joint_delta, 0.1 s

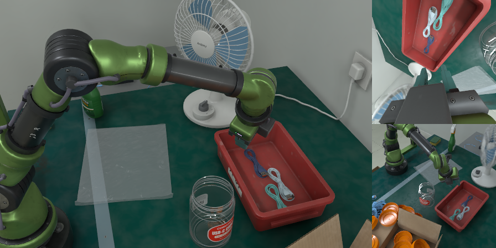R joints 20 30 18 84 0 70 19, 506 28 933, 19 41 -89, -75 -53 -40, 36. Camera 198 -542 1490, 21 74 -64, 96 -28 0

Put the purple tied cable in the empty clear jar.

R473599480398533573613500
